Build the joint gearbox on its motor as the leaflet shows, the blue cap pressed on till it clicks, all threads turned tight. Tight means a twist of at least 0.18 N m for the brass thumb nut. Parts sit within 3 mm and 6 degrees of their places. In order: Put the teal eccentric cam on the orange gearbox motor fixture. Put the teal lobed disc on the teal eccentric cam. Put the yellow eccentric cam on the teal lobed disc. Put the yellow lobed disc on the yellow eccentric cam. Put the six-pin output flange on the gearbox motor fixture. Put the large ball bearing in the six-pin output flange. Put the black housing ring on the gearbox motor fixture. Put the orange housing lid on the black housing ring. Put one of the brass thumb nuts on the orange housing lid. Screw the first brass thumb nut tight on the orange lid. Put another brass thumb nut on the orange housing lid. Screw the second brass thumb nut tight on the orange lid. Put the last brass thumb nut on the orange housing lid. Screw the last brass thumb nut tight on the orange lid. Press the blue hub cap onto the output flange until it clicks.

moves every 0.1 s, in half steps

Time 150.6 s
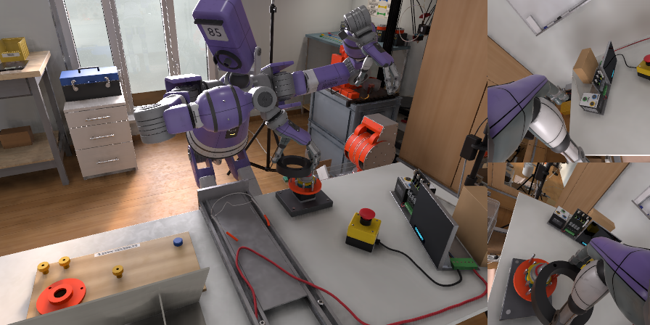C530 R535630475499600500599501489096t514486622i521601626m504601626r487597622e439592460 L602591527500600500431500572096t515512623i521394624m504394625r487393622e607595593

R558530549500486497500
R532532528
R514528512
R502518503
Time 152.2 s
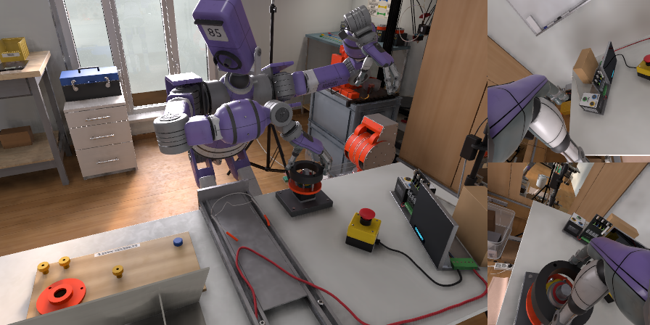C530 R544641482500600508600500495096t514486622i521602625m504601626r487597622e448599458 L602591527500600500431500573096t515512623i521394624m504394625r487393622e607595593

R500510500
R500510500
R500510500
R500512500
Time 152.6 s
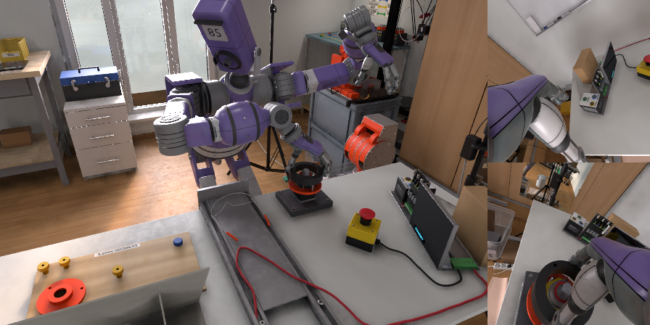C530 R544642482501600508600500495096t514486622i521602625m504601626r487597622e447600458 L602591527500600500431500573096t515512623i521394624m504394625r487393622e607595593

R500516500
R500500500500500500500
Rt501526506i499493502m502493500r500498500
hold
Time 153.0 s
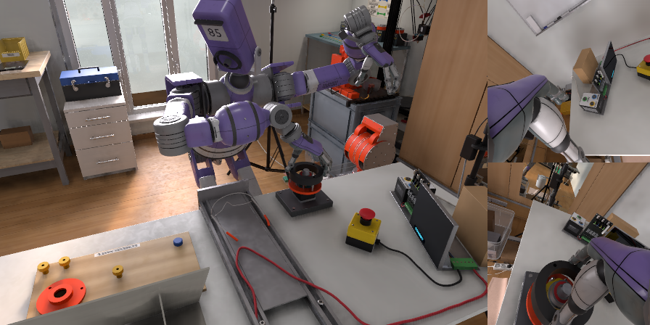C530 R544642482501600508600500495096t514486622i521602626m504601625r487597622e447600458 L602591527500600500431500572096t515512623i521394624m504394625r487393622e607595593

hold
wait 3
R500504500498500501500
R500508500
R502512499
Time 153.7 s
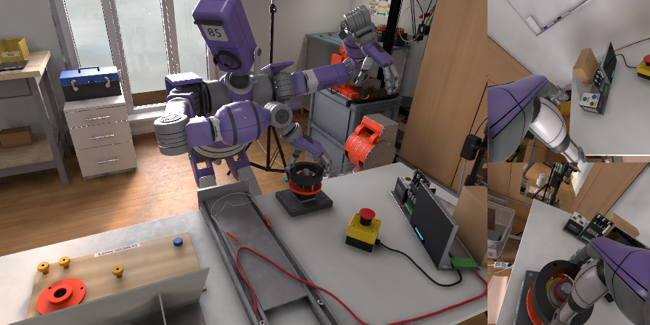C530 R544642482500600507600501495096t514487622i521602625m504602625r487597621e448600458 L602591527500600500431500573096t515512623i521394624m504394625r487393622e607595593

R500516500
R500518500
R502500499
hold
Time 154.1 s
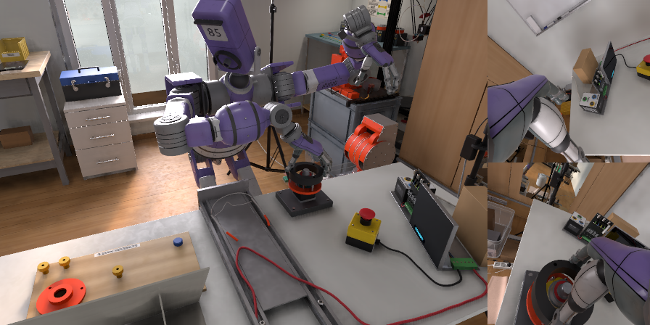C530 R544642482500600507600501495096t515487622i521602625m504602625r487597621e448600458 L602591527500600500431500573096t515512623i521394624m504394625r487393622e607595593

hold
hold
Ri499493502m500492500r501497501
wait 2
R500502500
R501502502r500499500
R501500502502498499500
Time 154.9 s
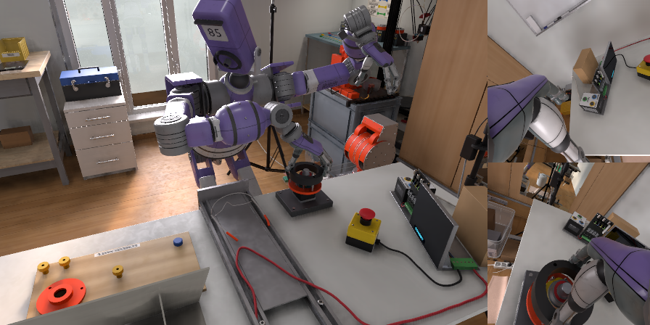C530 R544642482500600507600501495096t515487622i521602625m504602625r488597622e448600458 L602591527500600500431500573096t515512623i521394624m504394625r487393622e607595593

R501500502502496499500
R498500501
R499500498
hold
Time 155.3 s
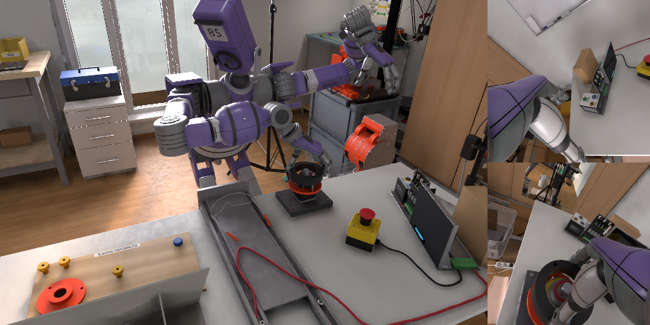C530 R544642482500600508600500497096t516487623i521603625m503602625r487598622e447601458 L602591527500600500431500573096t515512623i521394624m504394625r487393622e607595593

R503502498500502500500
Rt498525505m501491501r501497501
R503500500500504500500
R502500503499506498500
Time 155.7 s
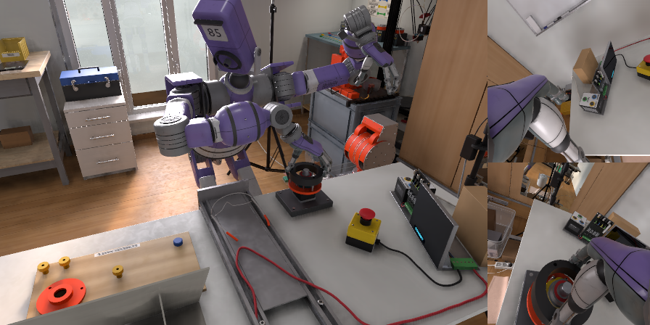C530 R544643482500600508600501494096t514487623i521603625m504602625r488598622e448601458 L602591527500600500431500573096t515512623i521394624m504394625r487393622e607595593

R501500502r501499500
R500500500499504498500
R500500497t502525505m501491500r500499500
R500500497500502500500
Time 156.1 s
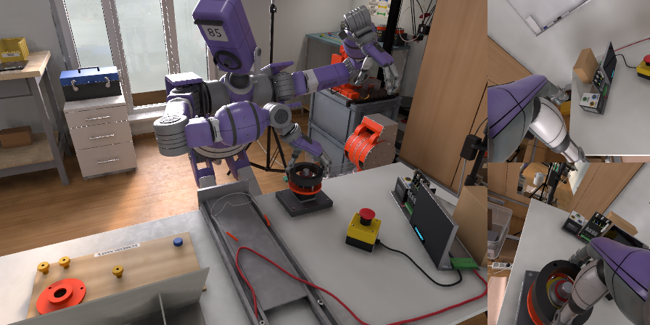C530 R544643482500600508600500492096t513487623i521603625m504602625r488599622e447600458 L602591527500600500431500573096t515512623i521394624m504394625r487393622e607595593

R503502498500500500500
hold
R503502500500498500500
R503502500500496500500
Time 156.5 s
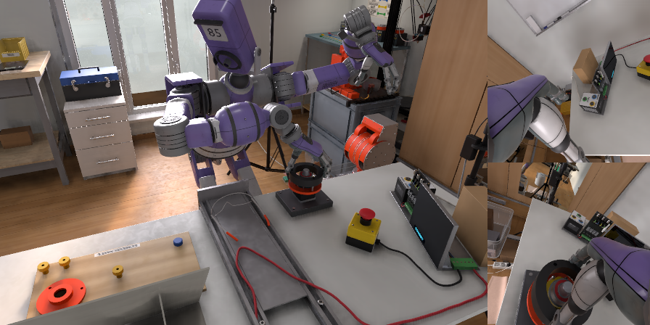C530 R544643482500600508600501494096t514487623i521603625m504602625r488598622e448601458 L602591527500600500431500573096t515512623i521394624m504394625r487393622e607595593

Rt503525505r500498500
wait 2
R501500502
R501504502
R501508502
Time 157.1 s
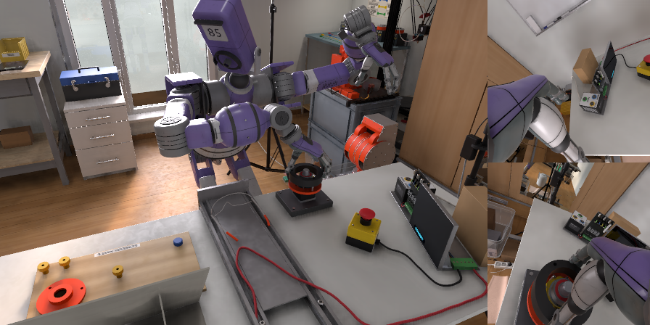C530 R544644482500600508600501495096t515487623i521603625m504602625r488598622e448601458 L602591527500600500431500573096t515512623i521394624m504394625r487393622e607595593

R501510502
R503508500
R502508499
R500508500
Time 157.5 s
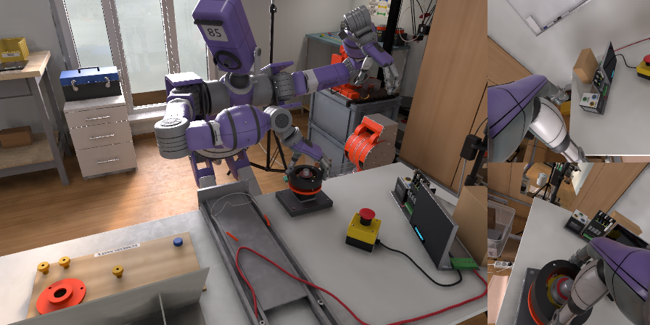C530 R544646482500600508600501495096t515487623i521603625m504602625r488598622e448602458 L602591527500600500431500573096t515512623i521394624m504394625r487393622e607595593

R501510502
R503510500
R503510500t500525505r500498501
R501510502
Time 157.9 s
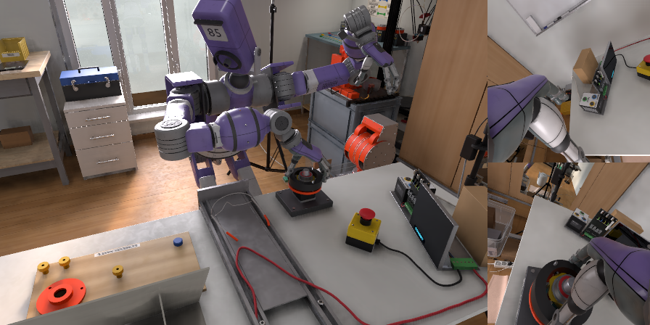C530 R544648482500600508600501495096t515487623i521603625m504602625r488598622e448603458 L602591527500600500431500573096t515512623i521394624m504394625r487393622e607595593

R501510502
R502508499
R502506499r501499500
hold
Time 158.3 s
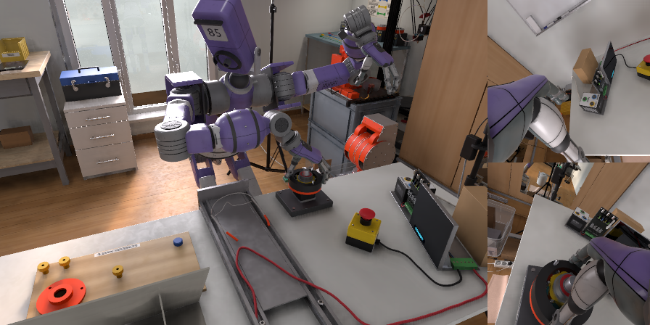C530 R544649482500600508600501495096t515487623i521603625m504602625r488598622e448604458 L602591527500600500431500573096t515512623i521394624m504394625r487393622e607595593

hold
hold
hold
R500500500
hold
hold
hold
hold
R500500500
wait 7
Rt501517504i499495501m500493500r500499500
Rt500505501i500499500m500498500
Rt500499500i500501500m500501500r500501500
Rt500499500m500502500r500502500
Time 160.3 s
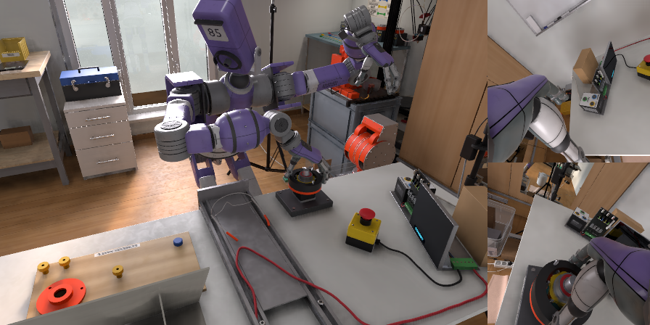C530 R544649482500600508600500495096t515486622i521603625m504603625r488598622e447604458 L602591527500600500431500573096t515512623i521394624m504394625r487393622e607595593

Rt500499500i500503499m500502500r500503500
Rt500499499i500503498m500503500r500503500
Rt500495497i500507496m500508497r500509498
Rt500492496i500512494m500509496r500512496
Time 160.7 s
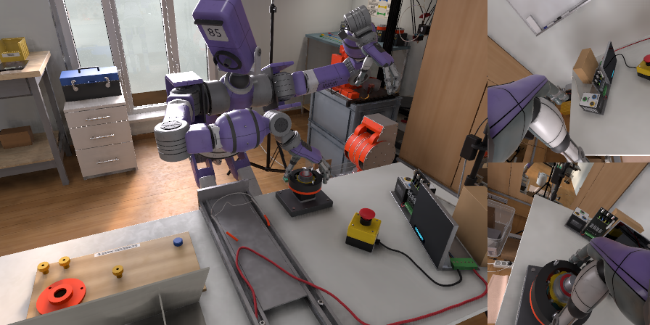C530 R544649482500600508600500495096t515484621i521604625m504607624r488603622e447604458 L602591527500600500431500573096t515512623i521394624m504394625r487393622e607595593

Rt500496498i500513494
Rt500500499i500509495
Rt500502500r500502499
hold
R500496500
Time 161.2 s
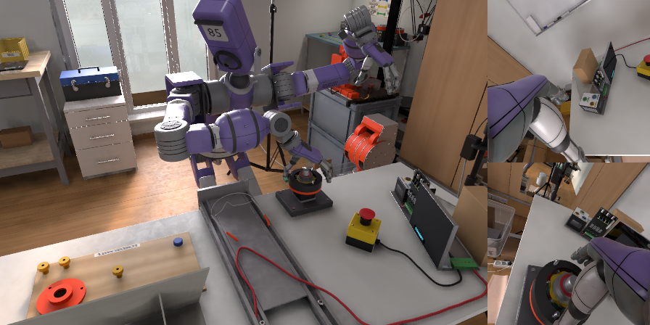C530 R544649482500600508600500495096t515481619i521612621m504614621r488613618e447604458 L602591527500600500431500573096t515512623i521394624m504394625r487393622e607595593

R501484502
R500466500t500502502i500493503m500497502r500496502
R489438493t500504503m500495503r500495503
R471422482500504500500t500505503i500495502r500495503
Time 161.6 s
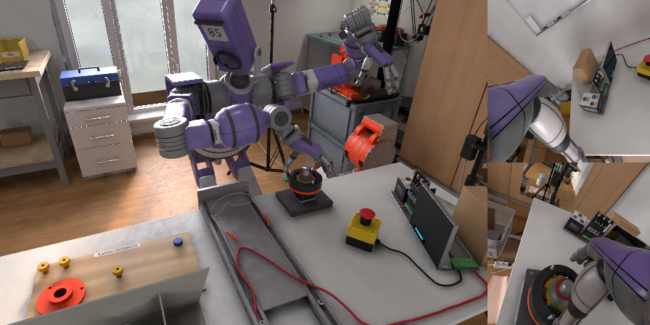C530 R543642481500600508600500495096t515482620i521607624m504611623r488611620e447601458 L602591527500600500431500572096t515512623i521394624m504394625r487393622e607595593

R435438462500512500500t500506503m500495503r500496502
R403468443500522500500t500506502i500498501m500498501e393482509
R387490433500532500500t500502501i500501500m500498501
R385496433498538501500
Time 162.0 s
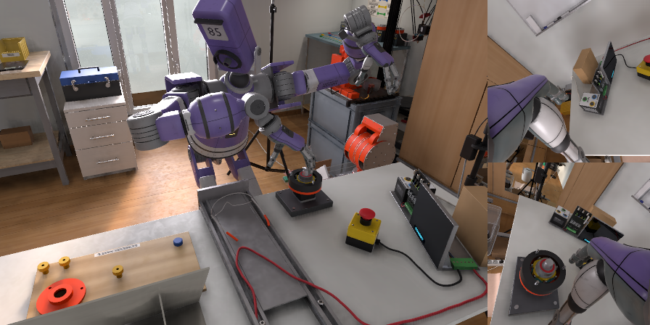C530 R526633471502600507598500480096t515488623i521604625m504607625r488607622e428597460 L602591526500600500431500573096t515512623i521394624m504394625r487393622e607594594

R386502434498542501500
R385500433498546501500
R385500433498550501500
R386500434500552503500e411500551
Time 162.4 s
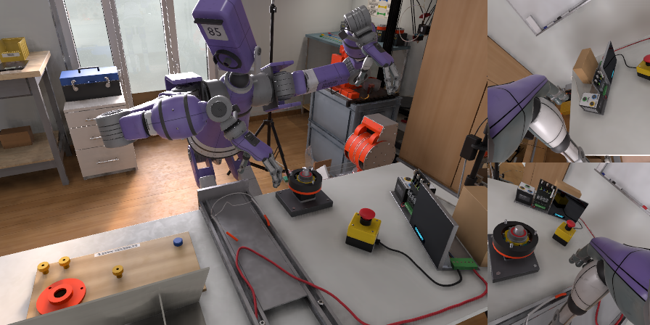C530 R502633457504600505587499450096t515488623i521604625m504607625r488607622e405599469 L602591527500600500431500573096t515512623i521394624m504394625r487393622e607594594

R387500433500554503500
R387500433500556503500
R387500433498558504500
R385500433497560502500
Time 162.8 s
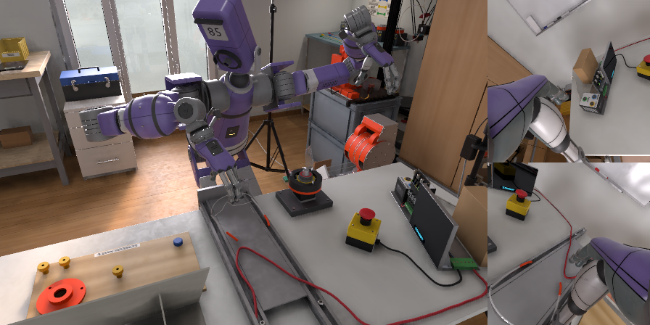C530 R478633443504600503560500420096t515488623i521604625m504607625r488607622e390600480 L602591527500600500431500573096t515512623i521394624m504394625r487393622e607594594

R389500434497560502500
R387500433500560503500
R386500431500562503500
R386500431500560503500
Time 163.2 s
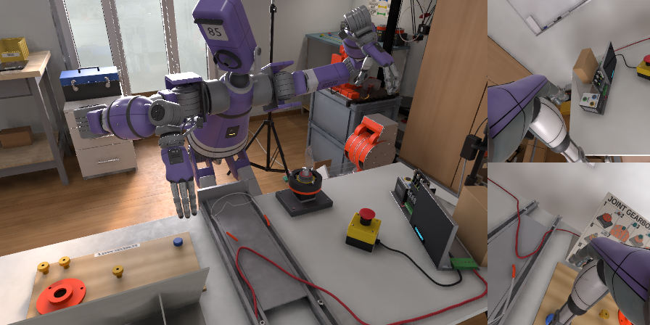C530 R455633430504600501521500402096t515488623i521604625m504607625r488607622e382602488 L602591527500600500431500573096t515512623i521394624m504394625r487393622e607594594

R389500432500560503500
R389500432500558503500
R386500431498556504500
R386500431499554506500
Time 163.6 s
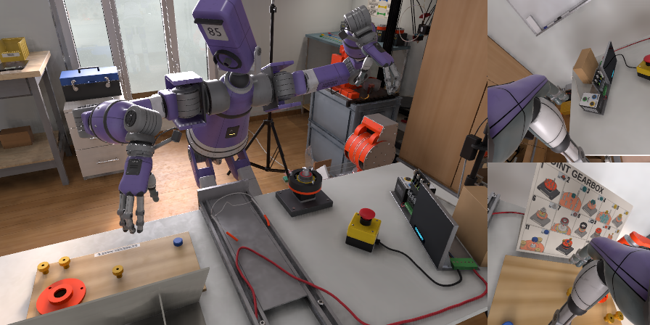C530 R431633416503600500479500402096t515488623i521604625m504607625r488607622e380603490 L602591527500600500431500573096t515512623i521394624m504394625r487393622e607594594

R389500432501550504500e509494488 Le499500498
R392500432500546503500e511494481
R389498432500544503500e517496479
R392508432500540503500e522498473
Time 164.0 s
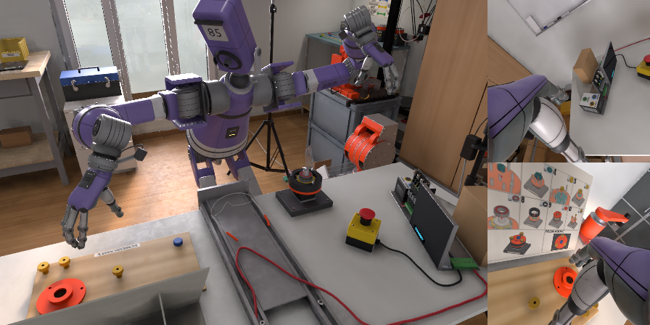C530 R408633402501600500447501415096t515488623i521604625m504607625r488607622e383602487 L602591527500600500431500573096t515512623i521394624m504394625r487393622e607595593

R397528433500536503500e524498472
R412554442500528503500
R434580457
R462594474498504501500
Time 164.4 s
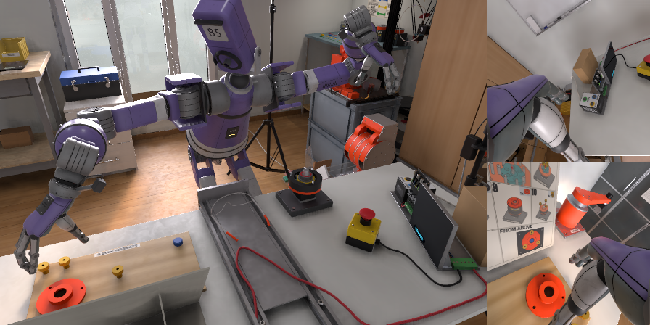C530 R389643391501600501431501427096t515487623i521604625m504607625r488607622e387603482 L602591526500600500431500573096t515512623i521394624m504394625r487393622e607595593

R482590486
R495568491
R499548496498500501500
R502530499
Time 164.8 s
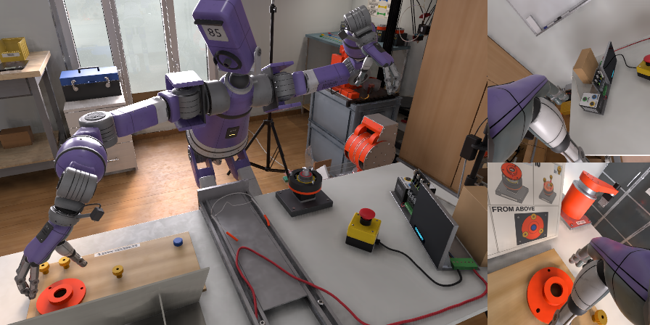C530 R386658389500600500431501428096t515487623i521604625m504607625r488607622e388607482 L602591527500600500431500573096t515512623i521394624m504394625r487393622e607595593

R500514500
hold
R500500500
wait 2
Ri501502499r500498500
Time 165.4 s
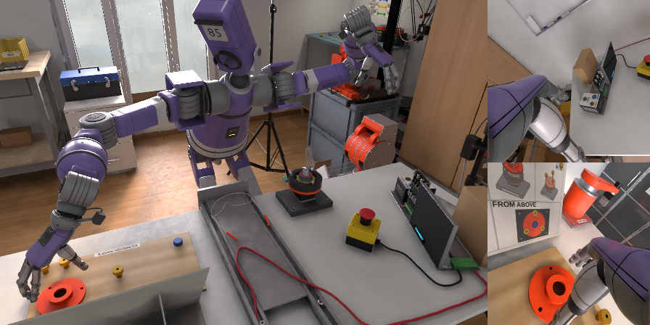C530 R386660389500600500431500428096t515487623i521604625m504607625r488607622e388608482 L602591527500600500431500573096t515512623i521394624m504394625r487393622e607595593

Ri502502499m501500500r500475500
Ri503502499m502500500r501445484
Rr502441459
Rm502500500r502462446
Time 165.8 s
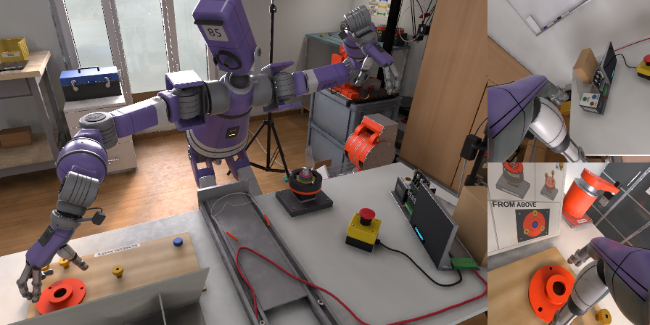C530 R386660389500600500431500428096t515487623i523602626m506607625r489545594e388608482 L602591527500600500431500573096t515512623i521394624m504394625r487393622e607595593

Rr501489464
Rr501498484
Rr500499495
Rt500503501i500499500m500496500r500499497
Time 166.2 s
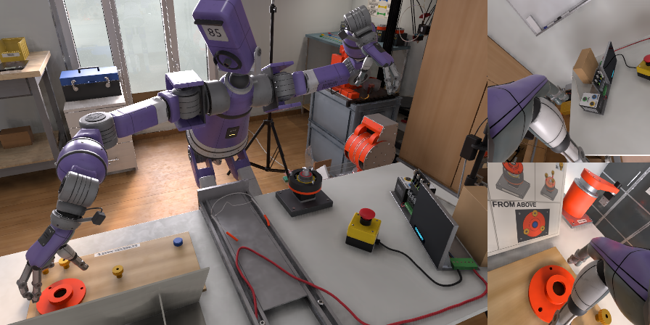C530 R386660389500600500431500428096t515487623i523602626m507607625r490540567e388608482 L602591527500600500431500573096t515512623i521394624m504394625r487393622e607595593

R500504497t500509502i500494500m500491500
R499508496t500511501i500492499m500488500
R498512497t500511501m500488500
R498512497t500510500i501492499m500488500
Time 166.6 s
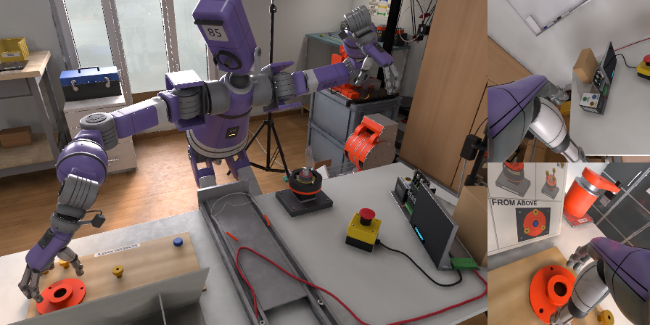C530 R386661389500600500431500428078t515500625i523592625m507593625r490540566e388608481 L602591527500600500431500573096t515512623i521394624m504394625r487393622e607595593

R498510497t500510500i501495500m500495500
R498510497t500503499i500494500m500495500
R498510497t500503500m500497500
R498512497
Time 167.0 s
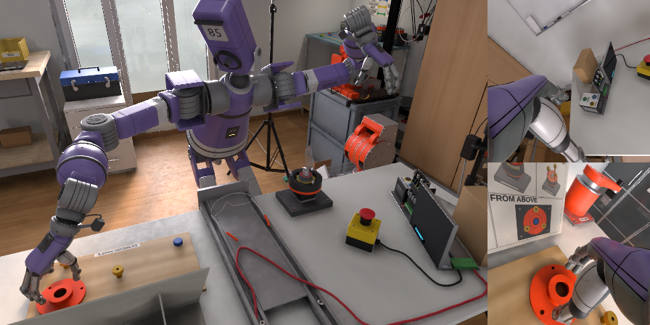C530 R385663388500600500431500428065t515506624i524586625m506586625r490540566e389609481 L602591527500600500431500573096t515512623i521394624m504394625r487393622e607595593

R499512498t500508500i500496500m500496500r500500498
R499514498t500502500i500499500m500499500r501500500
R500514500t500505500i500497500m500497500r500500499
R500512500t500497500i500502500m500501500r500500501
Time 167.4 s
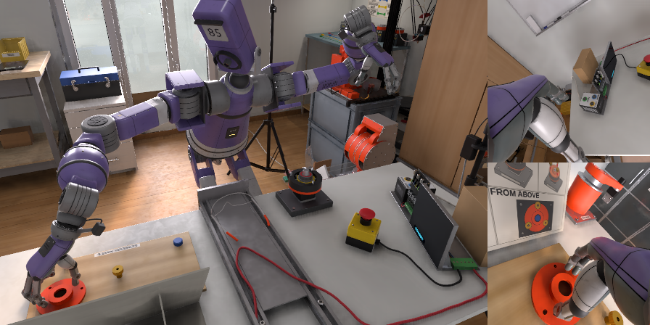C530 R385666388500600500431500428057t515511625i524583625m506584625r490540565e389609480 L602591527500600500431500573096t515512623i521394624m504394625r487393622e607595593

R498508501
R498506501t500497500m500502500
R500502500
hold
Rt500503500i500496500m500497500
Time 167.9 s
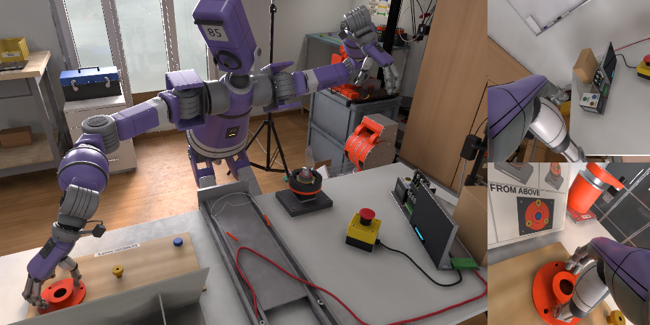C530 R385667388500600500431500428062t515508625i524585625m506585625r490540566e389610480 L602591527500600500431500573096t515512623i521394624m504394625r487393622e607595593

Rt500509500i500490500m500491500
Rt500512500i500488500m500488500
Rt500511500i500488500m500488500
Rt500499500i500501500m500499500
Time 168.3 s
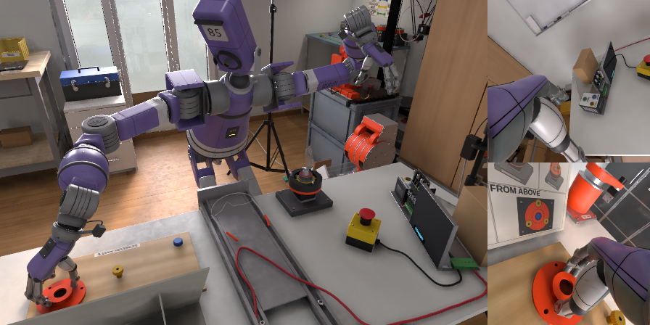C530 R385667388500600500431500428047t515515625i524576626m507577626r490540566e389610480 L602591527500600500431500573096t515512623i521394624m504394625r487393622e607595593

Rt501504499i499500500m500499499r500500499
Rt501510498i499498499m500498498r500500497
Rt501513498i500495499m500496498
Rt500511499r500500497
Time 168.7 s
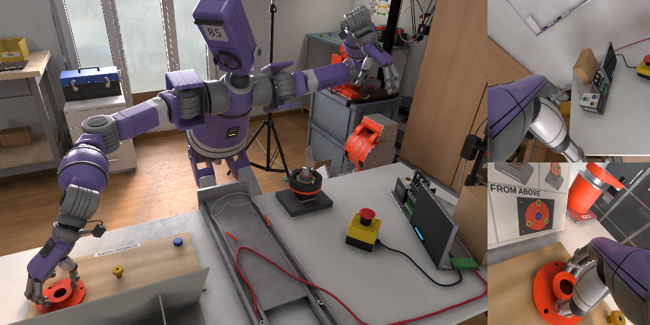C530 R385667388500600500431500428046t515516624i523577625m507578625r490540564e389610480 L602591527500600500431500573096t515512623i521394624m504394625r487393622e607595593

Rt500511499i500493499m500493499r500500497
hold
Rr500500497
Rr500501497
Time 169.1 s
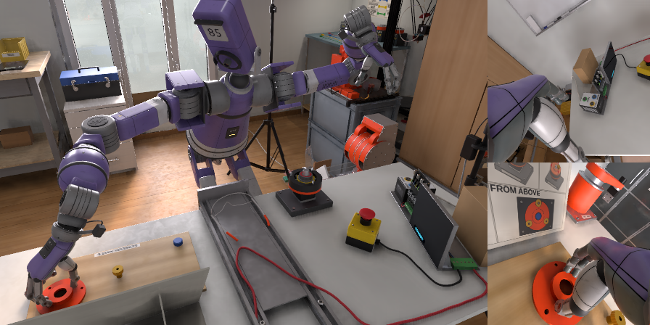C530 R385667388500600500431500428046t515515624i524576625m507577625r490540560e389610480 L602591527500600500431500573096t515512623i521394624m504394625r487393622e607595593

R500496500
R500482500
R500460500r500501498
R501426502e495476504
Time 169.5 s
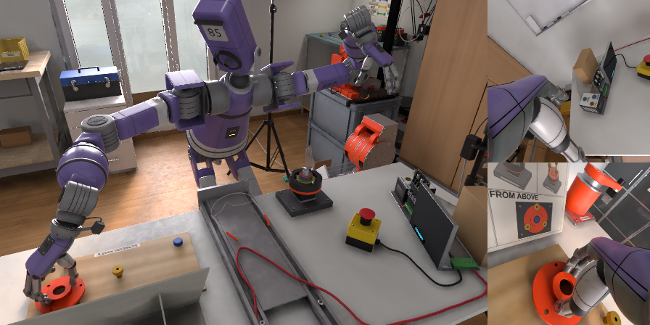C530 R385663388500600500431500428046t515515624i524576625m507577625r490541558e389609480 L602591527500600500431500573096t515512623i521394624m504394625r487393622e607595593

R506398505e495466504
R519382511r500501499
R533380520500496500500
R558402536501484502500
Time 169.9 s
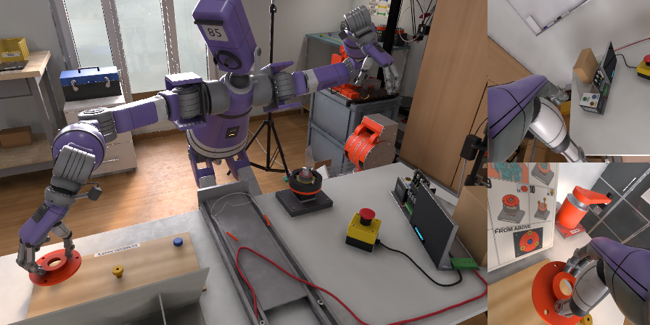C530 R389641390500600499432500427046t515515624i524576625m507577625r490543556e388603482 L602591527500600500431500572096t515512623i521394624m504394625r487393622e607595593

R582430550501474502500
R603460562500464500500
R611486566502458499500
R615500567503452500500
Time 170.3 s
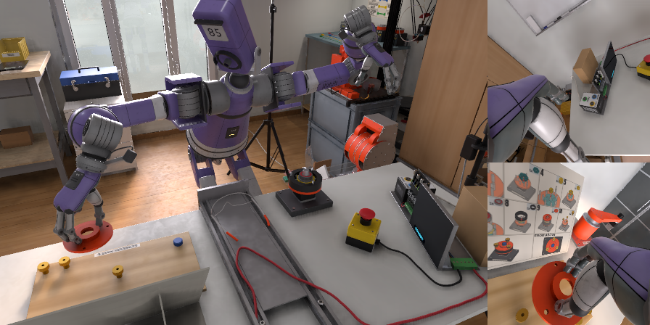C530 R408631401500600499450499413046t515515624i524576625m507577625r490543556e383602487 L602591527500600500431500573096t515512623i521394624m504394625r487393622e607595593

R617504569503448500500
R617504569502446499500
R615502567502442499500
R614502569503440498500e498492504 Le499500498
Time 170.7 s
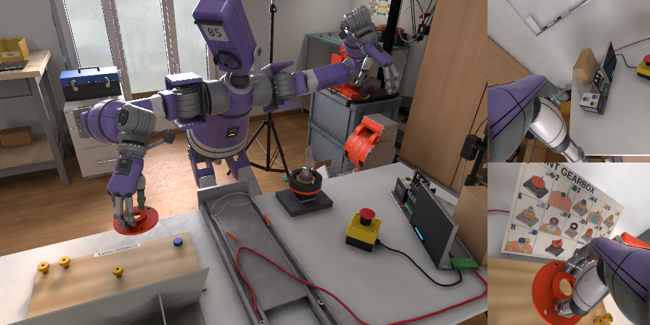C530 R431631415499600499486499401046t515515624i524576625m507577625r490543556e381603490 L602591527500600500431500573096t515512623i521394624m504394625r487393622e607595593

R617502569503436498500
R615500567502436499500t502512499
R617504569502434499500
R617502569502434499500
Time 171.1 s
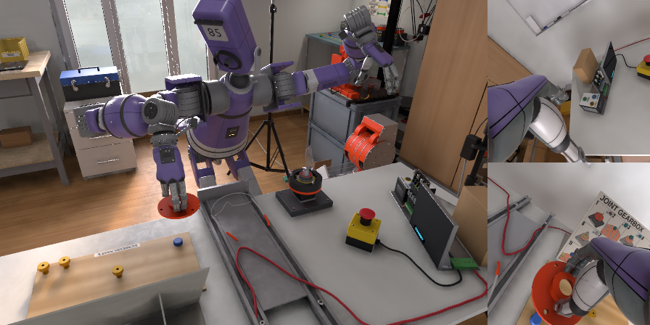C530 R455631429499600499531499405046t516515625i524576625m507576625r490543556e383601487 L602591527500600500431500572096t515512623i521394624m504394625r487393622e607595593

R617502569502432499500
R618502571502432499500e538488461 Le500502500
R618502571502432499500
R617500569502434499500
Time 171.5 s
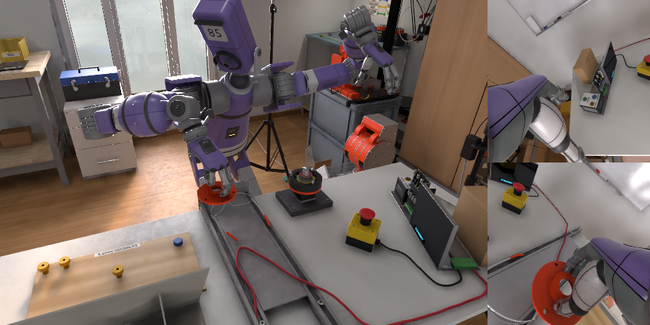C530 R479631443499600499571500430046t516515625i524576625m507576625r490543556e390599479 L602591527500600500431500572096t515512623i521394624m504394625r487393622e607595593

R617502569502436499500
R615502567502440499500t500512498e576490444
R617502569502442499500e588488447
R617500569502444499500e598490450
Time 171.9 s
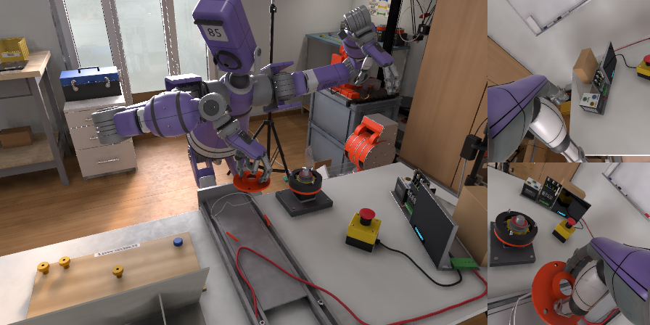C530 R503631457499600499594500467046t516515625i524576625m507576625r490543556e407597468 L602591527500600500431500573096t515512623i521394624m504394625r487393622e607595593

R613502567502450499500e603496456
R614500569502454499500e615498462
R614500569502458499500e616496471
R605504563502464499500e612496482
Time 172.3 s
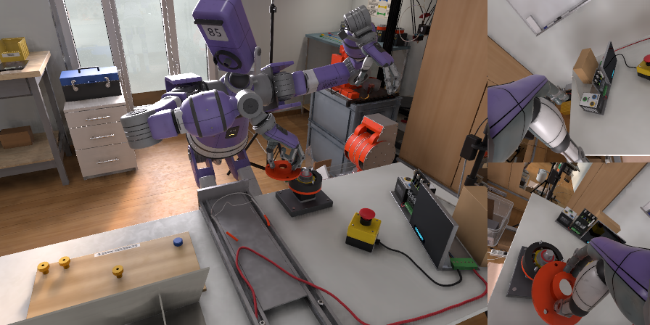C530 R526631471499600500600501500046t516515624i524576625m507576625r490543556e430596460 L602591527500600500431500573096t515512623i521394624m504394625r487393622e607594593

R591512556502472499500
R571522543500484500500
R550530529499494498500
R528530516
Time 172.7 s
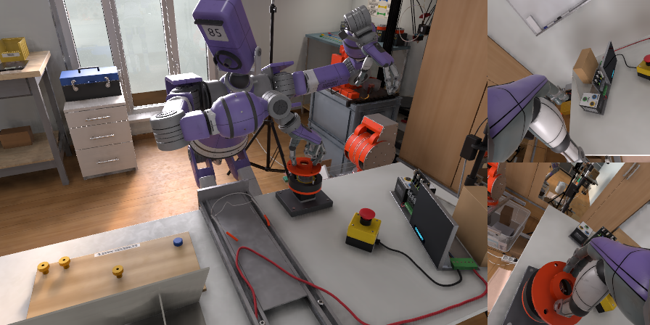C530 R542635481499600500599501514046t515515624i524576625m507576625r490543556e447597459 L602591527500600500431500572096t515512623i521394624m504394625r487393622e607595593

R509522505
R500512500
hold
hold
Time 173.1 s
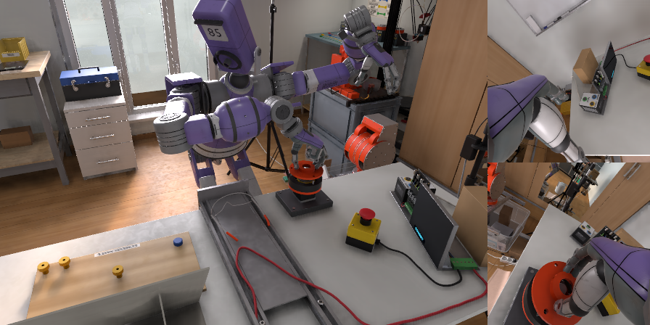C530 R543638481500600500599500514046t515515624i524576625m507576625r490543556e448599459 L602591527500600500431500573096t515512623i521394624m504394625r487393622e607595593

hold
R500502500
R500506500
R501510502
R501512502497500500500
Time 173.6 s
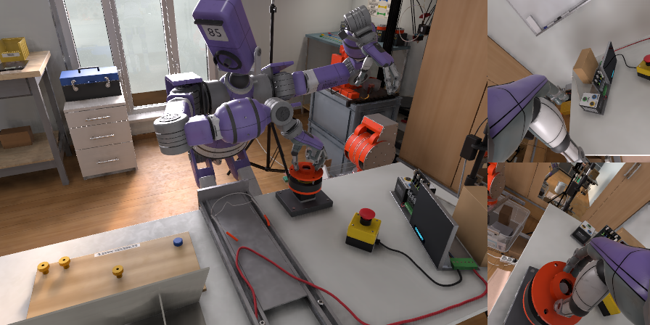C530 R543640482500600500599500514046t515515624i524576625m507576625r490543556e448599458 L602591527500600500431500573096t515512623i521394624m504394625r487393622e607595593

R500512500
R500510500500500500500
R500510500t499512499
R500510500
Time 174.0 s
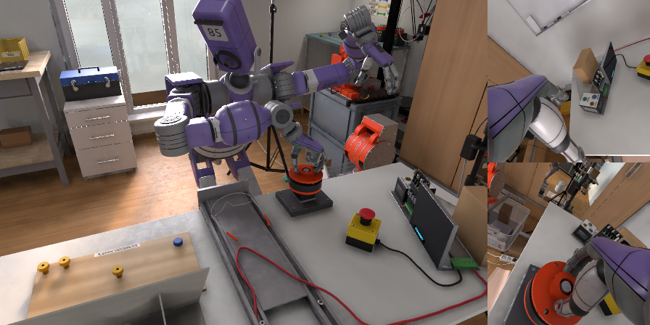C530 R543642482500600499599500514046t515515625i524576625m507576625r490543556e448601458 L602591527500600500431500573096t515512623i521394624m504394625r487393622e607595593

R500510500
R500510500
R500512500
hold
